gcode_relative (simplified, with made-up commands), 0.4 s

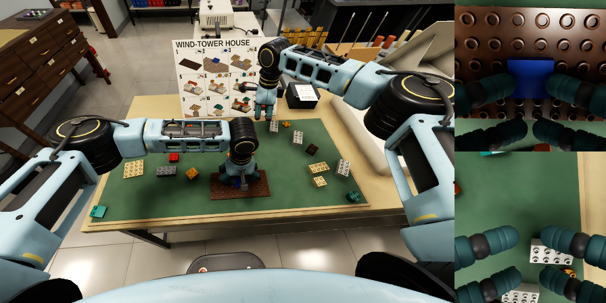R 591 -164 99, 0 0 -100, 98 -20 0, 14, tips 19 -15 109, 19 15 109, -19 15 109, -19 -15 109. L 382 -61 18, 1 -1 -100, -1 100 -1, 20, tips 19 18 109, 19 -18 109, -19 -10 106, -19 10 106. Base. Head -4 54. Camera 127 -6 532, 58 -4 -81, -7 -100 0

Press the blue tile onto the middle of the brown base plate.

T2 G91 G1 X1.7 Y-1.0 Z-1.9 A0.0 B0.0 C0.0 S4.3
